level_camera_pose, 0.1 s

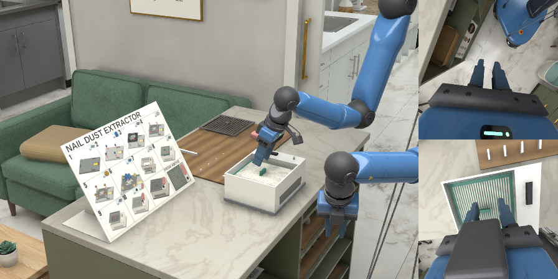R 153 737 1516, -29 94 18, 53 0 85, 45. L 305 760 1140, 8 95 31, 98 -1 -22, 22. Base. Camera 864, -1 40 91, 100 2 0
R538684629471594518553500585045 L576690535508595531598499478022 B500500500

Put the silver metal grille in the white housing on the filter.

R536683641471594518553500585031 L576690535508595530598499478022
